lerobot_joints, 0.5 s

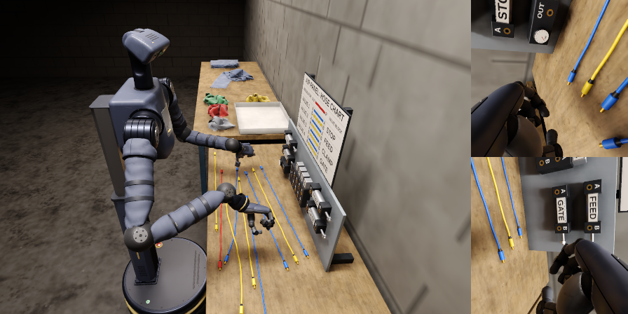R joints -2 50 -14 121 9 -62 -2, 497 -374 198, 30 -56 -77, 88 47 0, 10, tips 18 29 106, 17 65 108, 6 43 74, -10 40 66, -22 39 59. L joints 10 22 -31 99 -27 -87 25, 493 310 97, -9 64 -76, -99 -14 0, 10, tips 18 -29 107, 17 -65 108, 6 -44 74, -10 -40 66, -21 -39 60. Torso joints 824. Base. Camera 320 -1067 989, 7 84 -54, 100 -7 1
{"right_j1.pos": -1.9, "right_j2.pos": 50.2, "right_j3.pos": -14.2, "right_j4.pos": 120.8, "right_j5.pos": 9.0, "right_j6.pos": -61.9, "right_j7.pos": -1.9, "right_grip.pos": 11, "right_thumb_x.pos": 17.5, "right_thumb_y.pos": 29.1, "right_thumb_z.pos": 106.4, "right_index_x.pos": 17.5, "right_index_y.pos": 65.0, "right_index_z.pos": 107.6, "right_middle_x.pos": 6.1, "right_middle_y.pos": 43.4, "right_middle_z.pos": 74.2, "right_ring_x.pos": -9.8, "right_ring_y.pos": 39.8, "right_ring_z.pos": 65.6, "right_little_x.pos": -21.6, "right_little_y.pos": 39.2, "right_little_z.pos": 59.5, "left_j1.pos": 9.9, "left_j2.pos": 22.4, "left_j3.pos": -31.0, "left_j4.pos": 99.3, "left_j5.pos": -27.2, "left_j6.pos": -86.5, "left_j7.pos": 25.2, "left_grip.pos": 11, "left_thumb_x.pos": 17.6, "left_thumb_y.pos": -29.0, "left_thumb_z.pos": 106.7, "left_index_x.pos": 17.5, "left_index_y.pos": -65.1, "left_index_z.pos": 107.6, "left_middle_x.pos": 6.3, "left_middle_y.pos": -43.6, "left_middle_z.pos": 74.2, "left_ring_x.pos": -10.0, "left_ring_y.pos": -40.2, "left_ring_z.pos": 66.0, "left_little_x.pos": -21.4, "left_little_y.pos": -39.2, "left_little_z.pos": 59.6, "t1.pos": 823.6, "forward.pos": 0.0, "left.pos": 0.0, "turn_left.pos": 0.0}

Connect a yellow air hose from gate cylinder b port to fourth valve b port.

{"right_j1.pos": 10.9, "right_j2.pos": 30.4, "right_j3.pos": -21.7, "right_j4.pos": 92.7, "right_j5.pos": -10.1, "right_j6.pos": -58.3, "right_j7.pos": 4.0, "right_grip.pos": 10, "right_thumb_x.pos": 17.4, "right_thumb_y.pos": 28.6, "right_thumb_z.pos": 105.9, "right_index_x.pos": 17.4, "right_index_y.pos": 65.0, "right_index_z.pos": 107.6, "right_middle_x.pos": 6.1, "right_middle_y.pos": 43.5, "right_middle_z.pos": 74.3, "right_ring_x.pos": -9.5, "right_ring_y.pos": 39.9, "right_ring_z.pos": 66.1, "right_little_x.pos": -21.5, "right_little_y.pos": 38.9, "right_little_z.pos": 59.7, "left_j1.pos": 21.1, "left_j2.pos": 16.9, "left_j3.pos": -31.2, "left_j4.pos": 78.9, "left_j5.pos": -26.5, "left_j6.pos": -76.7, "left_j7.pos": 25.7, "left_grip.pos": 11, "left_thumb_x.pos": 17.6, "left_thumb_y.pos": -28.9, "left_thumb_z.pos": 106.7, "left_index_x.pos": 17.2, "left_index_y.pos": -65.2, "left_index_z.pos": 107.6, "left_middle_x.pos": 6.3, "left_middle_y.pos": -43.5, "left_middle_z.pos": 74.5, "left_ring_x.pos": -10.1, "left_ring_y.pos": -40.3, "left_ring_z.pos": 66.5, "left_little_x.pos": -21.4, "left_little_y.pos": -39.4, "left_little_z.pos": 59.1, "t1.pos": 823.6, "forward.pos": 0.0, "left.pos": 0.0, "turn_left.pos": 0.0}
